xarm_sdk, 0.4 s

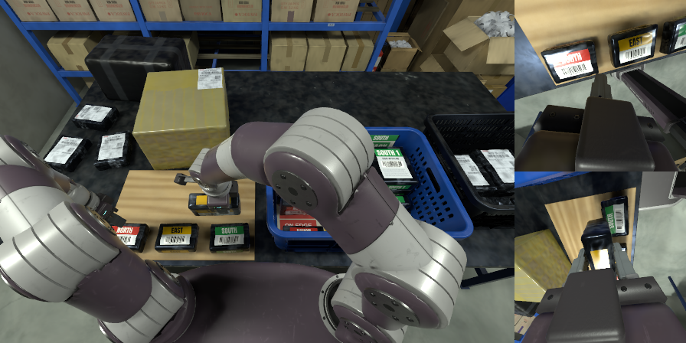R 331 96 303, 19 0 -98, -98 -3 -19, 48. L 313 441 187, 2 -22 -97, -37 -91 20, 0. Base. Head 0 55. Camera 13 3 905, 57 0 -82, 0 -100 0
right.set_servo_cartesian([330.5, 95.8, 302.6, -168.8, -0.6, -88.2])
right.set_gripper_position(431)
left.set_servo_cartesian([313.1, 441.1, 187.3, 168.3, -5.8, -20.8])
left.set_gripper_position(0)
base.move(0.0, 0.0, 0.0)
head.move(0.1, 55.2)

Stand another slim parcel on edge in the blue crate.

right.set_servo_cartesian([328.5, 4.0, 345.2, -176.8, -0.5, -88.5])
right.set_gripper_position(386)
left.set_servo_cartesian([313.1, 441.3, 187.3, 168.4, -5.8, -20.8])
